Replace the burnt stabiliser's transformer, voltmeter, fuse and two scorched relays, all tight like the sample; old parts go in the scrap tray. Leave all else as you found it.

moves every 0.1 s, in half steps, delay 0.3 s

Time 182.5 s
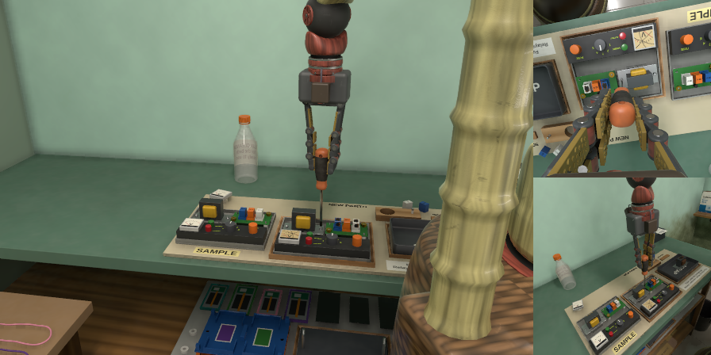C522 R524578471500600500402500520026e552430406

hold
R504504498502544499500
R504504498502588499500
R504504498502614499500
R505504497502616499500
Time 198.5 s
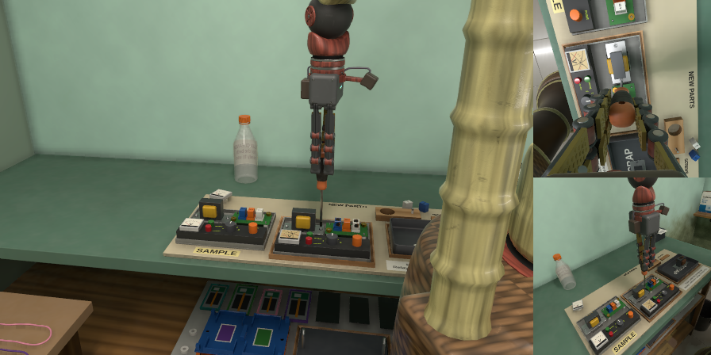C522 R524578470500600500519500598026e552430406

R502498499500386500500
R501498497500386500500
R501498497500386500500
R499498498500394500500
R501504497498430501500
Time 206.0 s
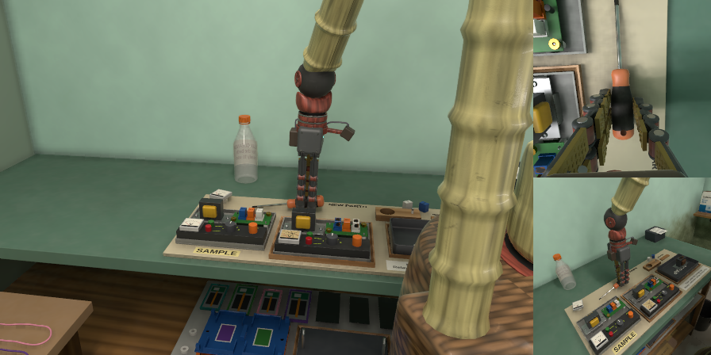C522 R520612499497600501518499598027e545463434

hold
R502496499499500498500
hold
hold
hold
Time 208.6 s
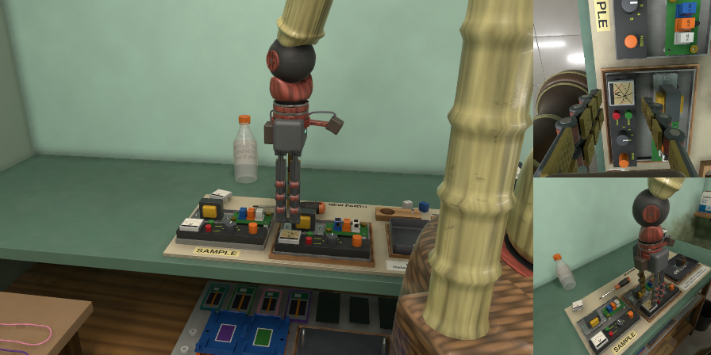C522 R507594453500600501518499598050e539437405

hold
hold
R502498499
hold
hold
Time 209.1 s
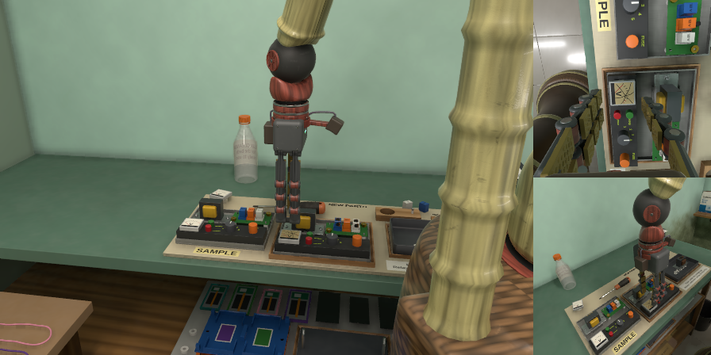C522 R507594453500600501518499598050e539437405

hold
R502510499
R502526499
R504542498
R503544501500500500500
R504542498
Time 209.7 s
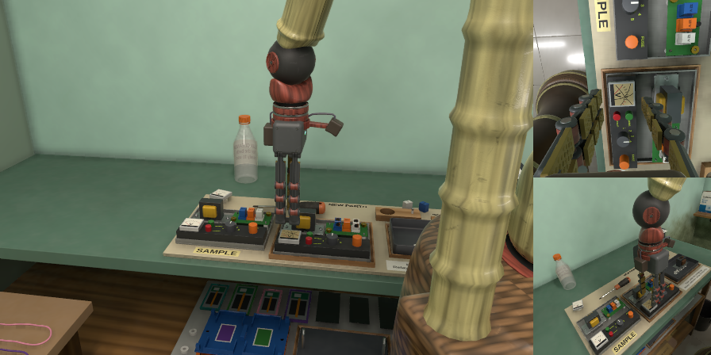C522 R507597453500600500518500598050e538439407

R504532498
R503518496
hold
hold
R502494499500500500460
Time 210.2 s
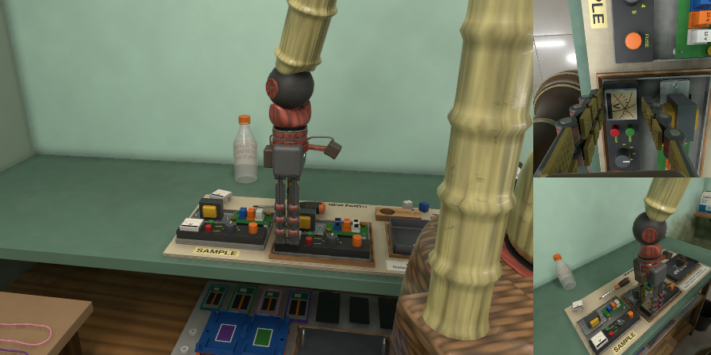C522 R507607454500600500518500598050e535445411

R502496499500500500460
R502496499500500500460
hold
R504496498500500500460
R504496498500500500460
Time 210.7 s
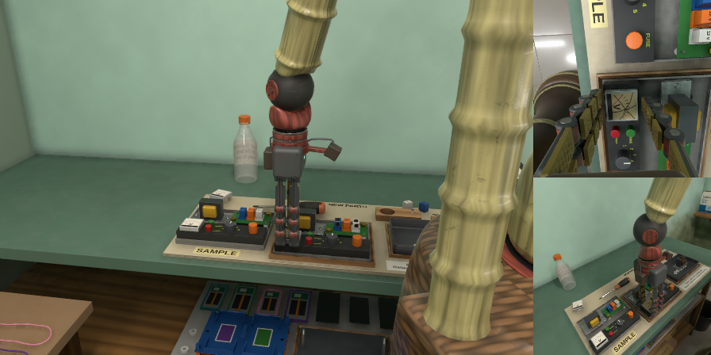C522 R507607454500600500518500598048e535446411

hold
hold
hold
hold
hold
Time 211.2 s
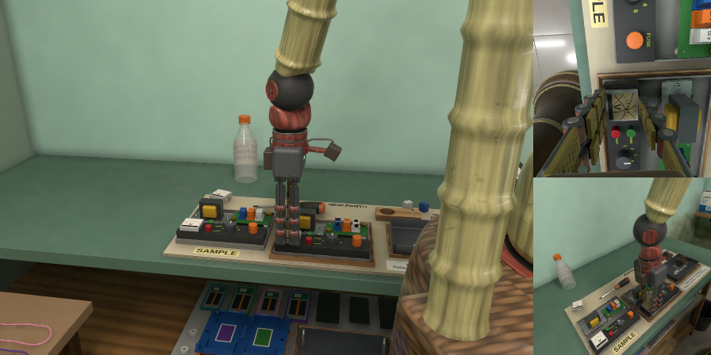C522 R507607454500600500518500598040e535446411

hold
R504490498
R504486498
R504480498
R504474498
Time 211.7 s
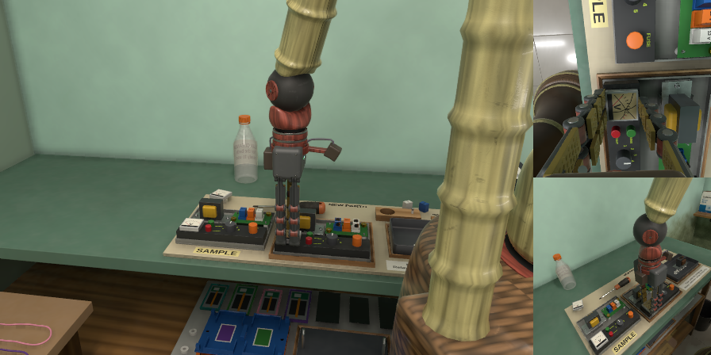C522 R507607454500600500518500598039e535446411

hold
R502492499500500500500
hold
hold
hold
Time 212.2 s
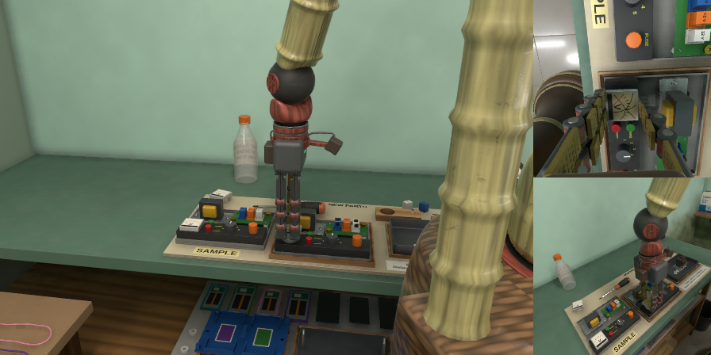C522 R507604453500600500518500598039e536444410

R503474496
R508452498500504500500
R533438500501522502500
R565446497500544500500
R595468499500564500500
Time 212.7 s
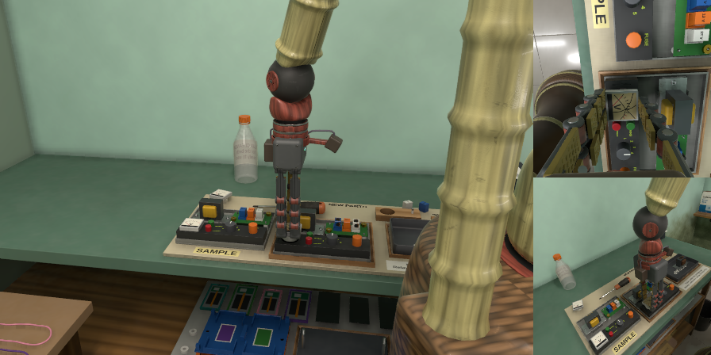C522 R507601454500600500518500598039e536443409

R609492501499574498500
R615508500499580498500
R614508503499582498500
R615508500499582498500
R617508499499580498500
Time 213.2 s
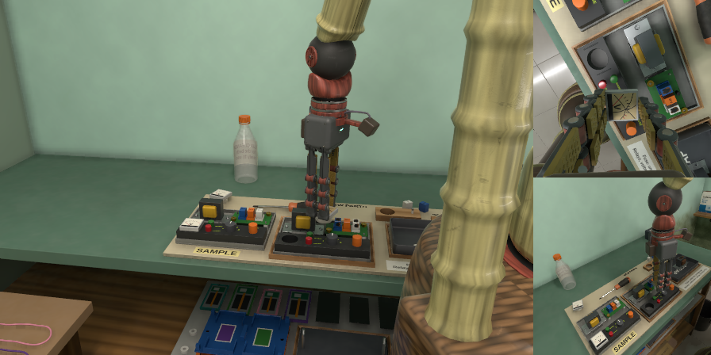C522 R526594454499600500560500580039e548434406

R617508499501580497500
R615510500501580497500
R608522499501576497500
R596538501501568497500
R562554499501544497500
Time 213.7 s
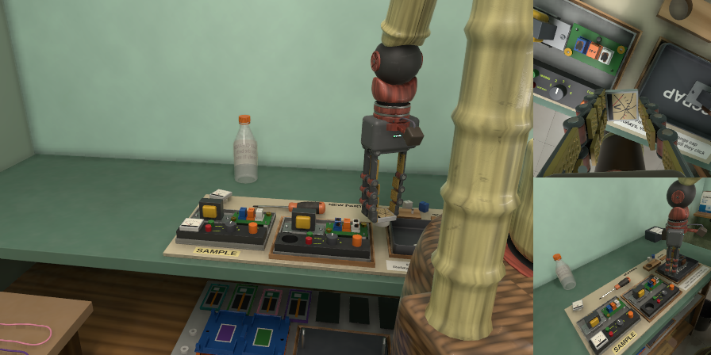C522 R555596455499600500598501522039e563434408

R526558499
R504546498
R497528499502500499510
R498512496501500502506
hold
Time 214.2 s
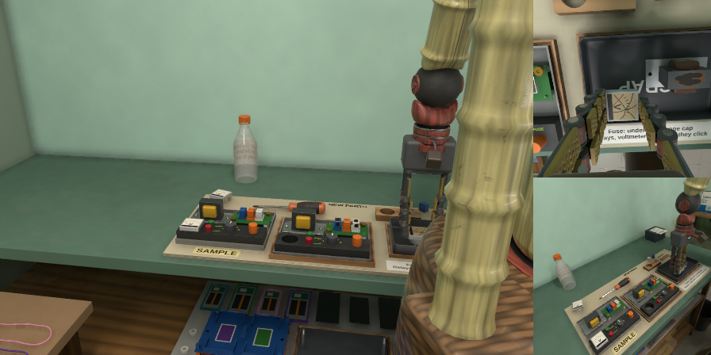C522 R571609455500600500598500482039e573442417

hold
hold
hold
hold
hold
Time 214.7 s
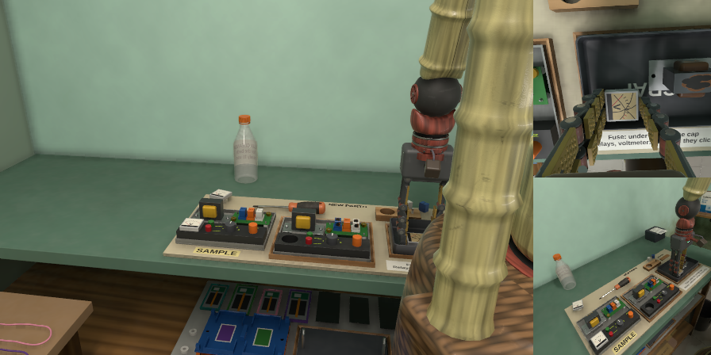C522 R571611455499600500598501482045e573444418

hold
hold
hold
R499496498
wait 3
R500476500
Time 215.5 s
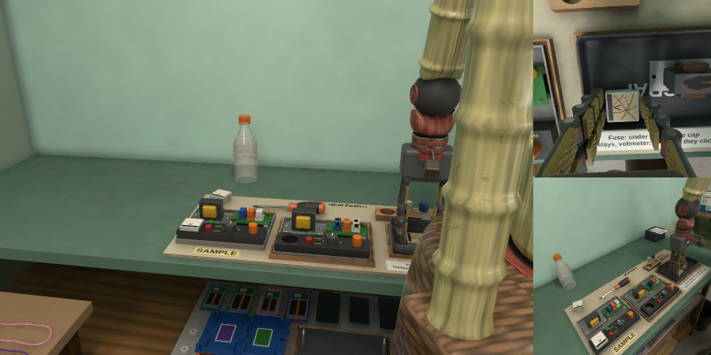C522 R570610455499600500598501482046e573443418

R493454503500496500500
R469438519500488500500
R443440530499480498500
R421456547500474500500
R408476553500470500500
R404488555500466500500
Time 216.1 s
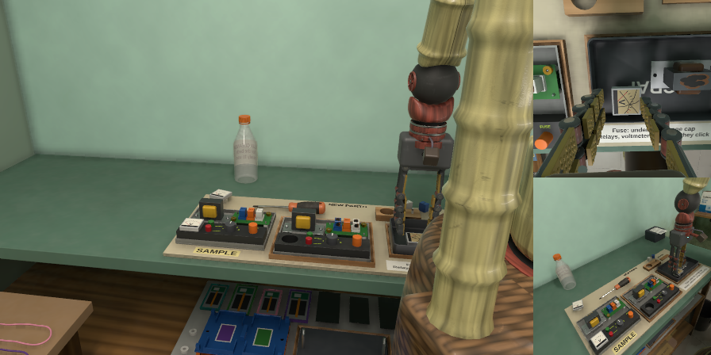C522 R568604456499600500599501486046e572439414

R404488555500466500504
R408486553501466502500
R410486552501468502500
R408486553501468502500
R406486554501466502500
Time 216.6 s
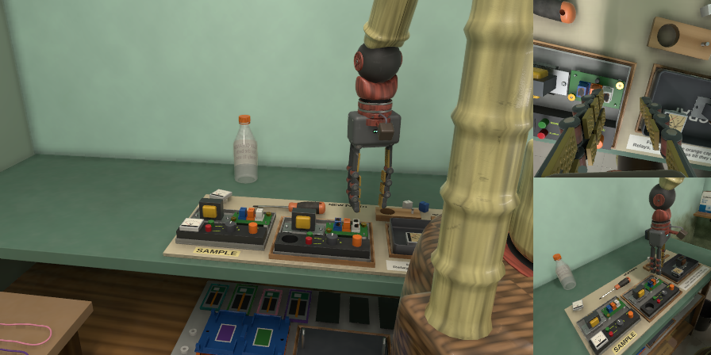C522 R543597471501600500599499515046e557440416

R406486554501466502500
R408486553501466502500
R408486553501468502500
R408486553501468502500
R408486553501468502500
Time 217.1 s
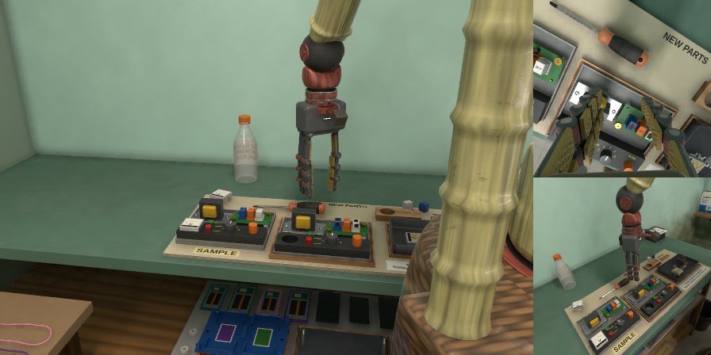C522 R519594484501600500591499542050e545446421

R408488553501468502500
R409486555501466502500
R408486553501466502500
R408486553501468502500
R410490552501468502500
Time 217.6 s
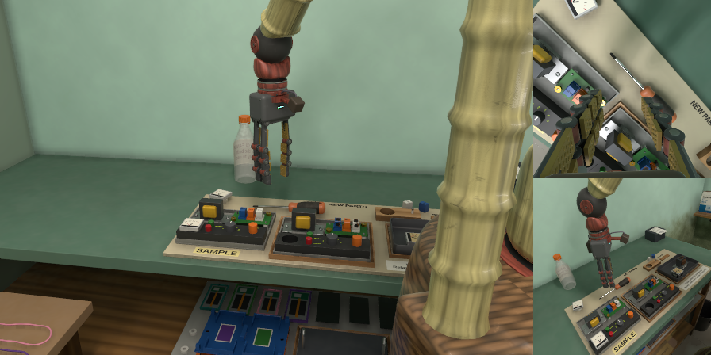C522 R495592498501600500575499566050e533457427

R413504551501470502500
R423520544501472502500
R451534528501482502500
R479536512
R500524500504498503500
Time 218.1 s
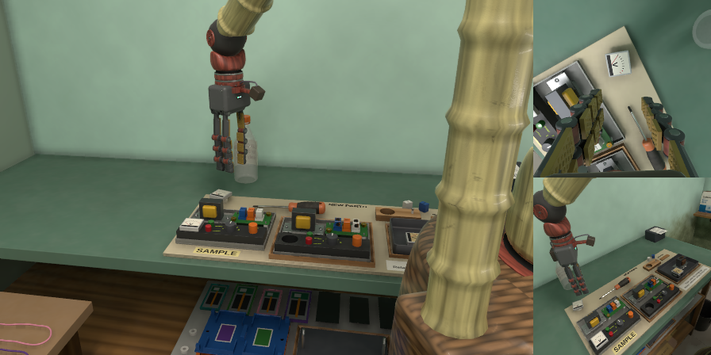C522 R471591511501600499554500584050e521475433

R505508496
hold
hold
hold
R502514499
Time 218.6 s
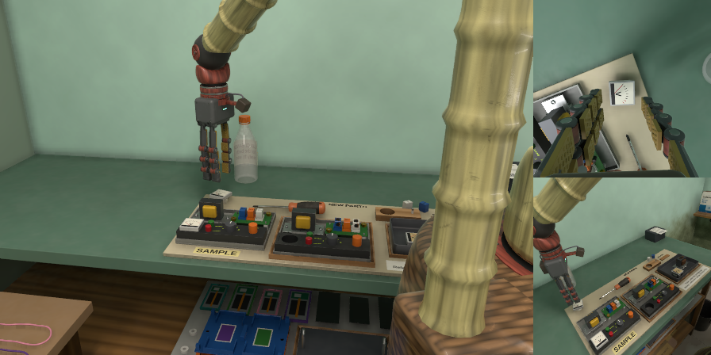C522 R466598514500600500548500588050e519480434

R501528497
R503544496
R503544496
R504542498
R503534496
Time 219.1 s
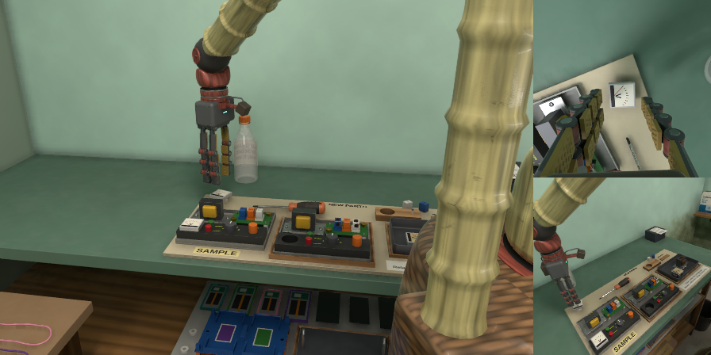C522 R466602514500600500548500588050e519485435

R504516498
hold
hold
R503494496500500500460
R503496496498500501460
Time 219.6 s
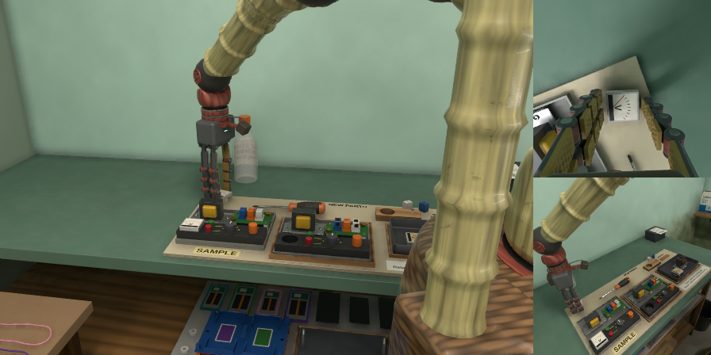C522 R466611514500600500548500588050e518490436

R501496497500500500460
hold
R503496496500500500460
R504496498500500500460
R504496498
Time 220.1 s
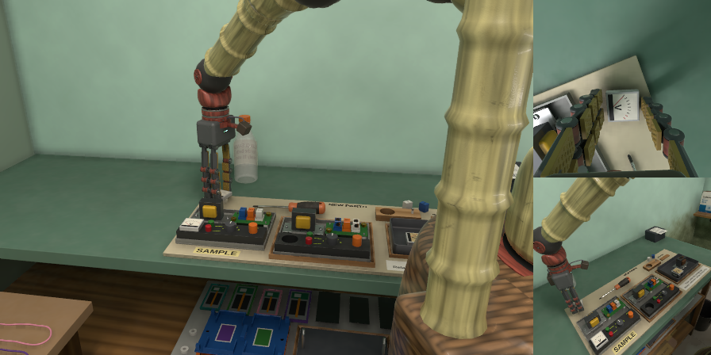C522 R466611514500600500548500588044e518490436

hold
hold
hold
hold
hold
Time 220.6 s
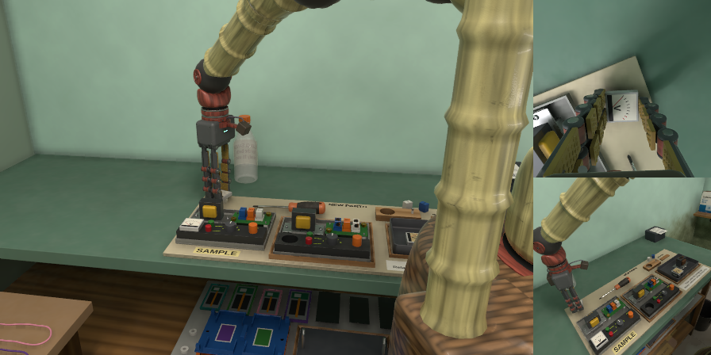C522 R466611514500600500548500588040e518490436

hold
hold
R505494496
hold
hold
hold
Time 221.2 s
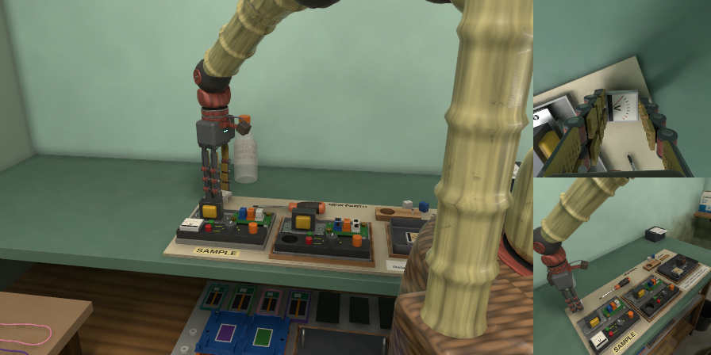C522 R466611514500600500548500588039e518490436

R504476498
R506456495
R516434479501496502500
R531432454498492501500
R546446429500490500500
R556468413499488498500
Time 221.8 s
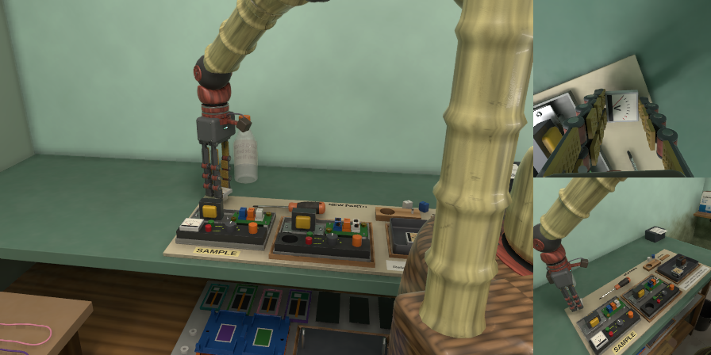C522 R467606513500600500548500588039e519483435

R563486405497486499500
R564486407497484499500
R564486407497484499500
R563486405497486499500
R562486403497486499500
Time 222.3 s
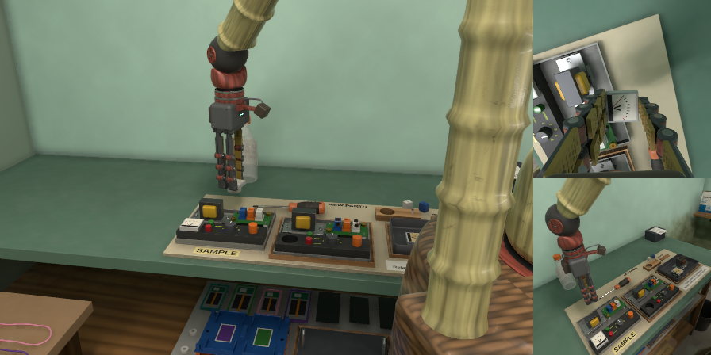C522 R478597497500600501540499592039e525463426

R562486403497486499500
R563486405499486498500
R564490407499486498500
R561504411498486501500
R554520419498488501500
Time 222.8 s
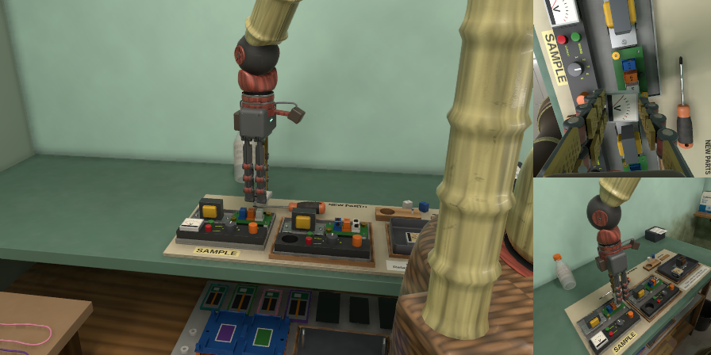C522 R495594471500600500527500596039e534444412

R537534447497492499500
R517536476499496498500
R505526496
R501512497
hold
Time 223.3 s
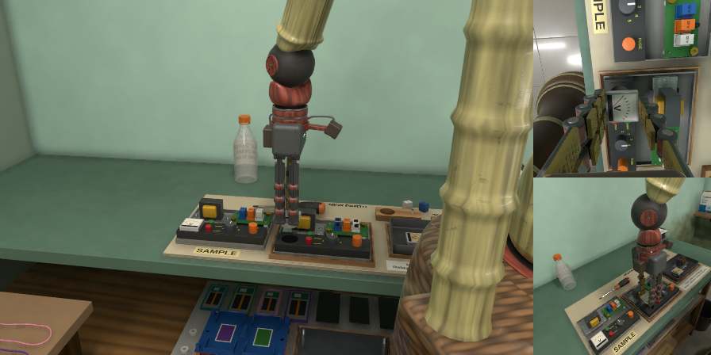C522 R507599453500600500517500598039e537441408

hold
hold
hold
hold
hold
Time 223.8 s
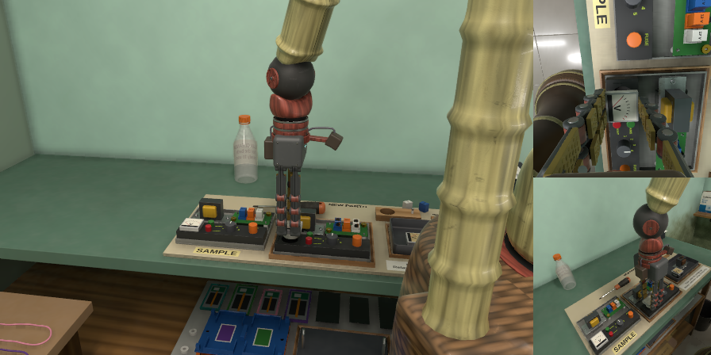C522 R507602453500600500517500598039e537442408

hold
R502498499
hold
hold
hold
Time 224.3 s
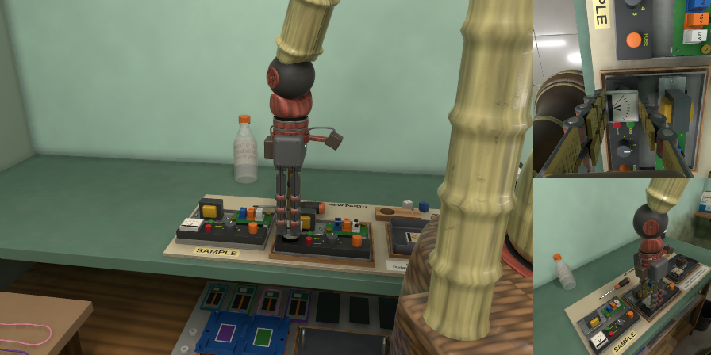C522 R507602453500600500517500598039e537442408

R502500499
R500504500
R500506500
R499504498
R501502497
R503502496
R504500498
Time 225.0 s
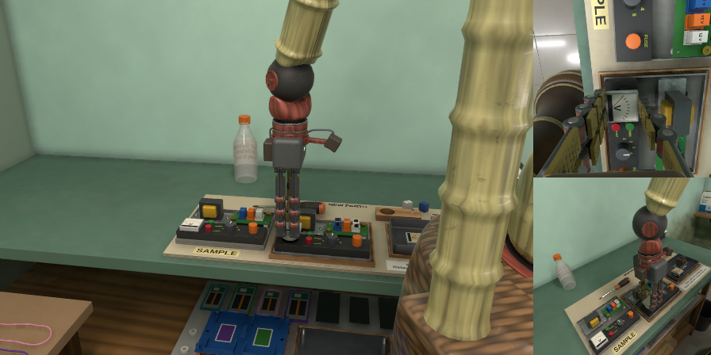C522 R507603454500600500517500598039e536444409

hold
hold
hold
R502504499
R502512499
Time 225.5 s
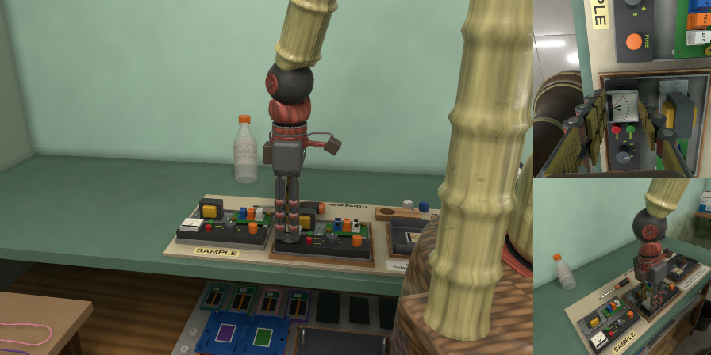C522 R506604454500600500517500598039e536444410

R504518498
R504516498
R503516496
R503520496
R505528496
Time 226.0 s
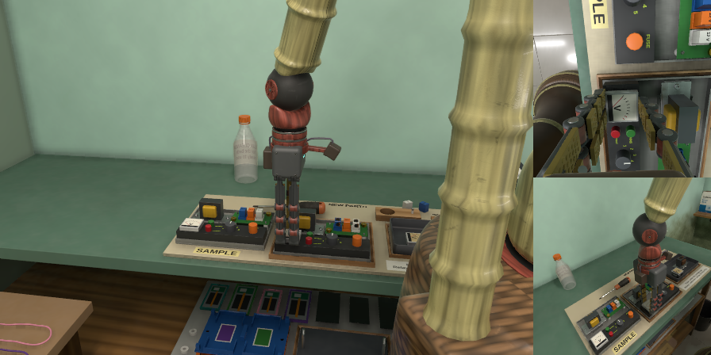C522 R506607454500600500517500598039e535446411

R505532496
R505532496
hold
hold
R505522497
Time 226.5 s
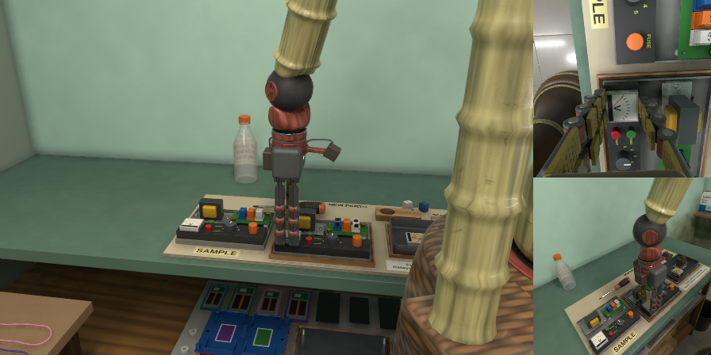C522 R506607454500600500517500598039e534447412

R504512498
R504502498
R504494498
R504492498
hold
